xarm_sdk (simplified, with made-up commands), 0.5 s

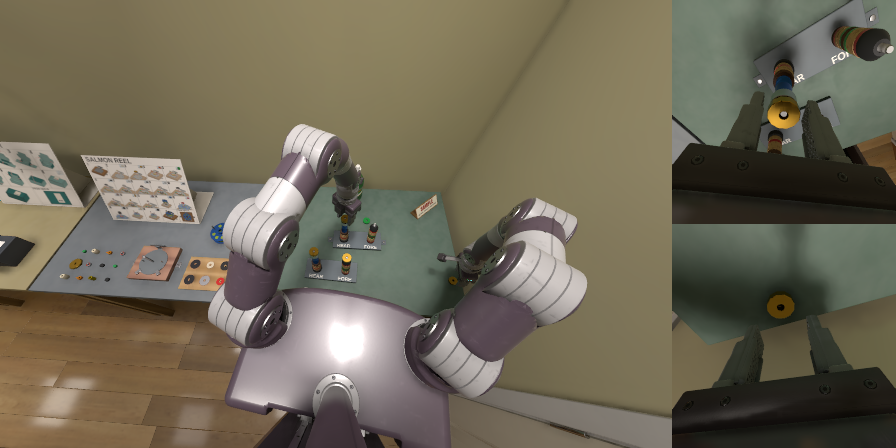R 366 -409 61, 1 -21 -98, 100 1 1, 49. L 472 61 187, 1 0 -100, -54 -84 0, 43. Base. Camera 10 11 908, 51 10 -86, 18 -98 0
right.set_servo_cartesian([365.9, -409.1, 61.1, 179.3, 12.0, 90.2])
right.set_gripper_position(444)
left.set_servo_cartesian([471.9, 61.0, 186.8, -179.9, -0.3, -32.5])
left.set_gripper_position(391)
base.move(0.0, 0.0, 0.0)

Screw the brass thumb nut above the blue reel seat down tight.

right.set_servo_cartesian([365.8, -409.2, 61.0, 179.3, 12.0, 90.2])
left.set_servo_cartesian([471.6, 61.1, 186.7, -179.9, -0.1, -29.5])
left.set_gripper_position(264)
